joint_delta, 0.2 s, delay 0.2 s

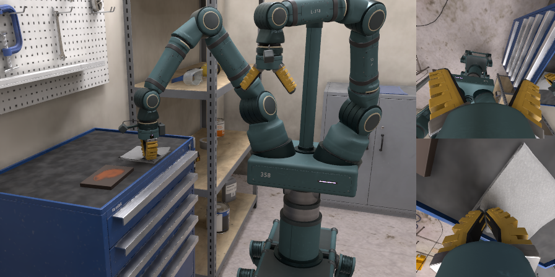R joints 27 12 -19 117 -16 38 11, 343 -496 127, 0 0 -100, -71 -71 0, 0. L joints -42 28 0 82 -15 84 45, 459 -74 393, 0 0 -100, 0 -100 0, 87. Torso joints 112. Camera 1574 128 604, -91 -30 -29, -32 95 0

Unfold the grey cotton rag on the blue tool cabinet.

R500495501499496508490499 L500500500500500500500501
